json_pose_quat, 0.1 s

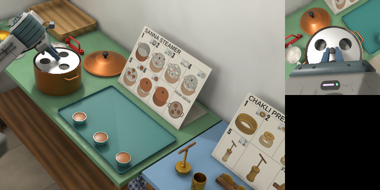R 617 -22 154, 40 -43 -81, -74 -67 -1, 19. Camera -628 -1066 1271, 70 33 -64, 49 -87 8
{"arm": {"position": [0.617, -0.022, 0.154], "rotation": [0.120, 0.871, -0.385, 0.281], "gripper": 0.019}}

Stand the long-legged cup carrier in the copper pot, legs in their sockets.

{"arm": {"position": [0.616, -0.022, 0.133], "rotation": [0.120, 0.871, -0.384, 0.283], "gripper": 0.000}}
